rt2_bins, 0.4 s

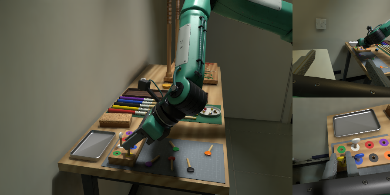R 698 -384 65, 52 -52 -68, -71 -71 0, 19. L 639 88 245, 45 -88 -15, -89 -44 -6, 110. Camera 945 145 429, -46 -80 -37, -86 51 -3

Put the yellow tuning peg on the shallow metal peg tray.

0 127 128 132 127 129 128 222 128 128 128 128 128 128 0
